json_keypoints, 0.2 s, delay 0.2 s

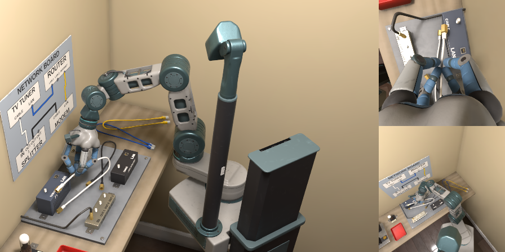R 323 456 119, -18 35 -92, 93 -24 -27, 12, tips 0 -18 158, 18 0 157, 0 13 156, -13 0 157. Base. Camera -910 912 1312, 64 -47 -61, -55 -83 7
{"arm": {"points": [344.0, 413.6, 229.4, 308.0, 459.9, 123.5, 337.7, 452.2, 114.9], "thumb": [0.0, -18.0, 157.5], "index": [17.7, 0.0, 157.1], "middle": [0.0, 12.9, 156.5], "ring": [-12.7, 0.0, 156.5]}, "base": [0.0, 0.0, 0.000]}

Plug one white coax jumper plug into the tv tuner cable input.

{"arm": {"points": [320.9, 408.4, 188.9, 286.8, 443.3, 78.8, 306.4, 440.9, 73.8], "thumb": [0.0, -17.9, 157.6], "index": [17.5, 0.0, 157.2], "middle": [0.0, -0.4, 149.3], "ring": [1.0, 0.0, 149.3]}}
